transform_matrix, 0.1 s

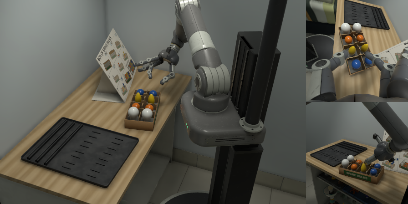R 207 -482 172, 55 57 -61, 80 -57 19, 48, tips 0 -37 176, 30 125 157, 0 35 178, -30 118 163. Base. Camera 455 1196 1160, -11 -82 -56, -99 12 3
matrix: 0.243 0.801 0.547 0.207 0.592 -0.569 0.570 -0.482 0.768 0.185 -0.613 0.172; gripper: 0.048; thumb: 0.000 -0.037 0.176; index: 0.030 0.125 0.157; middle: 0.000 0.035 0.178; ring: -0.030 0.118 0.163
base: 0.000 0.000 0.000

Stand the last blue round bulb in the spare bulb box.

matrix: 0.275 0.850 0.449 0.206 0.669 -0.505 0.546 -0.474 0.691 0.150 -0.707 0.195; ring: -0.030 0.122 0.159
